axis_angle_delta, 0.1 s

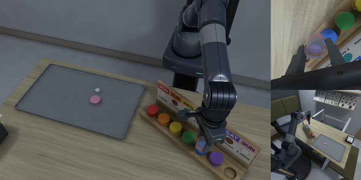R 636 164 143, 0 0 -100, -84 -54 0, 40. Base. Camera 1119 117 871, -63 -24 -74, -34 94 -1

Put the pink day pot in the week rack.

position: 0.5 5.3 -0.6; rotation: 0.91 -0.41 0.05 0.2; gripper: 3.5
base: 0.0 0.0 0.0
